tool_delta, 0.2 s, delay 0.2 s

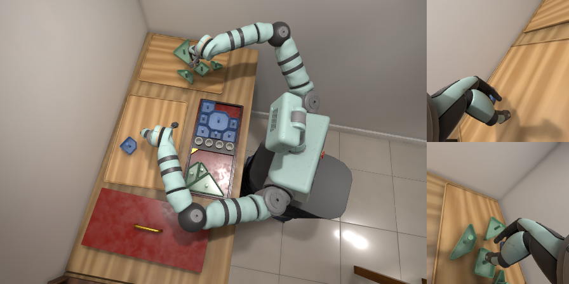R -61 850 674, 0 100 0, -52 0 85, 13, tips 13 21 104, 13 57 106, 6 36 62. L -234 900 307, 2 100 0, 90 -2 -44, 13, tips 13 -21 104, 13 -58 105, 6 -36 62. Base. Camera 978, 3 95 31, 100 -3 0

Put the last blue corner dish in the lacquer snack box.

R500500500500500500501t500500500i500500500m500500499 L448416501502499459501t500500500i499500500m500500500 B500500500
